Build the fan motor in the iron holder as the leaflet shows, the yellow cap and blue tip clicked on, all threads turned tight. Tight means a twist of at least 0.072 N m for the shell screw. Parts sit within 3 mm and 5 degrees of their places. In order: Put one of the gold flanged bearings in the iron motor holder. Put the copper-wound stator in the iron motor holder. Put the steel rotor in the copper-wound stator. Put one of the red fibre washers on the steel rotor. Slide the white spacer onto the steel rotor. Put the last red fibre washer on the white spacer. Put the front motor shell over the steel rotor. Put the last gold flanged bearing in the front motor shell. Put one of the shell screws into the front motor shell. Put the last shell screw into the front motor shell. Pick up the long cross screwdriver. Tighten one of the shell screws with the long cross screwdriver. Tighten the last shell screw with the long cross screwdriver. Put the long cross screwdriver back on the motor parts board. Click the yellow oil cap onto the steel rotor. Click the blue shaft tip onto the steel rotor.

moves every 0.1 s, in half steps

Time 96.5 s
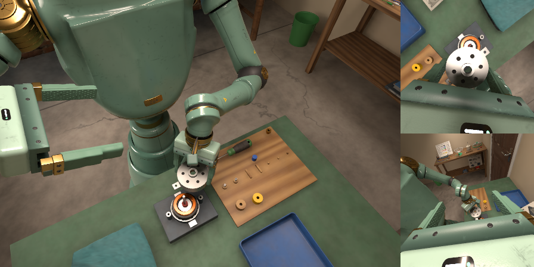C555 R465572310578541546550503413110e369592308 L494660327488595470408500539088e541632399

L485508494
L496502500500500500500
L499498502
hold
L500500500
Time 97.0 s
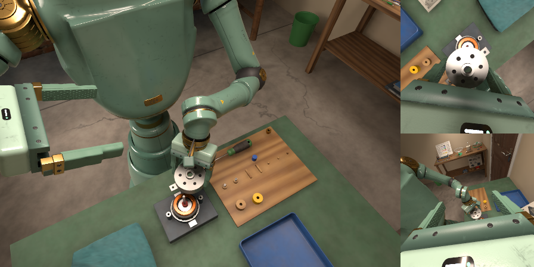C555 R465571310578541546550503413110e369592308 L493661326488595470408500539088e539633398

L496500491e489504496
L491502479
L486504463
L482506451
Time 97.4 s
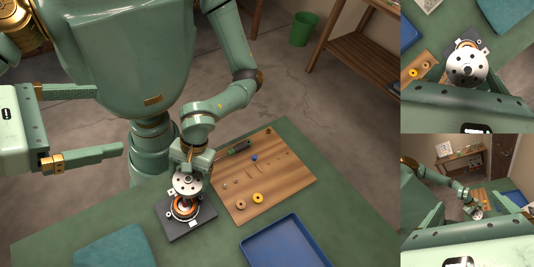C555 R465571310578541546550503413110e369592308 L491662322487595470408500539088e536633395

L483510456
L486516467
L494526483
L497538494
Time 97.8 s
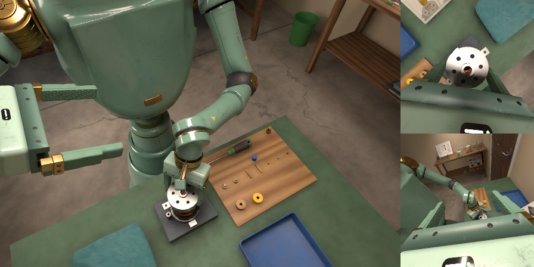C555 R465571310578541546550503413110e369592308 L488666314487595470408500539088e531632391

L499548502
L501550503
L501548503
L499542502
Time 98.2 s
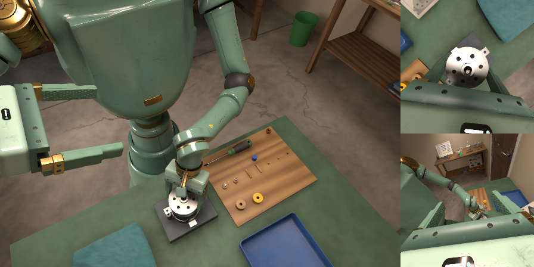C555 R465571310578541546550503413110e369592308 L488676314487595470408500539088e530634393

L499532502e490510510
L499522502e491508509
L502516501e495506504
L500512500
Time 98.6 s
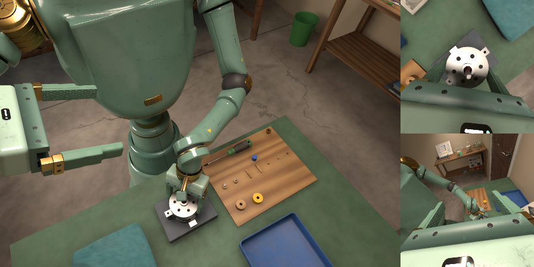C555 R465571310578541546550503413110e369592308 L488682314488595470408500539088e528636395

hold
L499500502
hold
hold
L500500500500500500517
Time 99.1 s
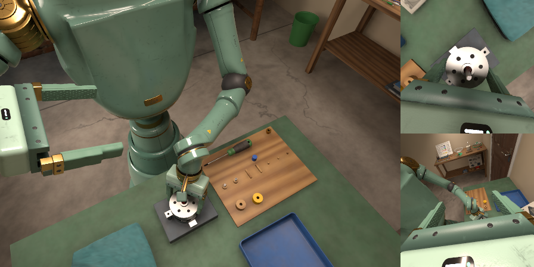C555 R465571310578541546550503413110e369592308 L488683314488595470408500539088e528636395

hold
hold
hold
L499496502
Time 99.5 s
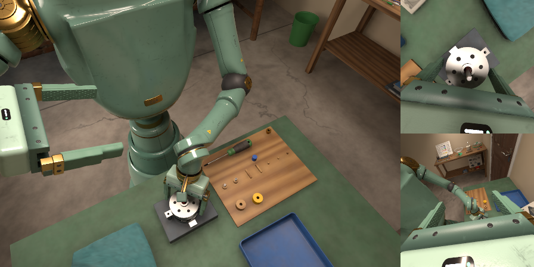C555 R465571310578541546550503413110e369592308 L488683314488595470408500539105e528636395

L501486503
L502472501
L506458506500498500500
L512452511500496500495
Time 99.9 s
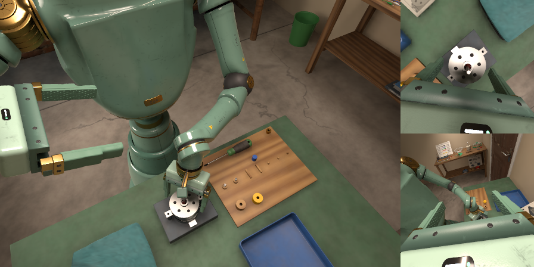C555 R465571310578541546550503413110e369592308 L489676315488594470408500538105e530635394

L526466524500488500500
L540486538502480501492
L559502558502472501500
L575508571503466499492e542518576
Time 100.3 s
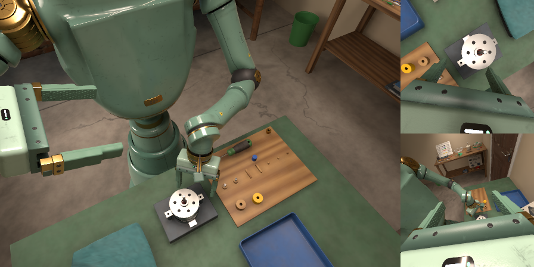C555 R465572310578541547550503413110e369592308 L499674324492595468403500523084e536636401

L589512584503460499500e545516591
L594512591502456501491e549508601
L596514595500456500500e551500606
L598514596503456499492e548490607
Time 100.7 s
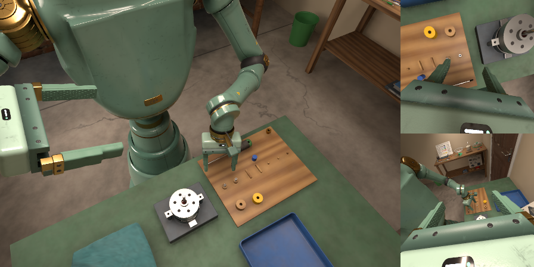C555 R465572310578541546550503413110e369592308 L518676343502595468400499492067e547638422

L599514594503454499500e545480605
L599514594503454499491e543470604
L598514596503454499500e539462602
L597514597503456499492e538452601
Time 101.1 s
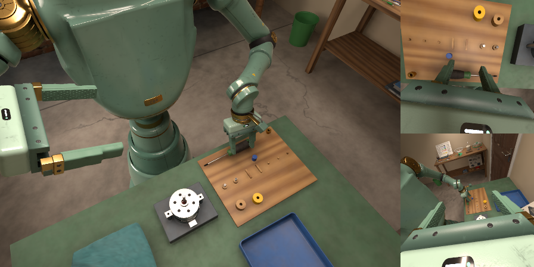C555 R465571310578541546550503413110e369592308 L539679363512595471409499460050e556632444

L595514596502456501500e534442595
L594512594502456501494
L588512585501460498500
L576514577501466498496
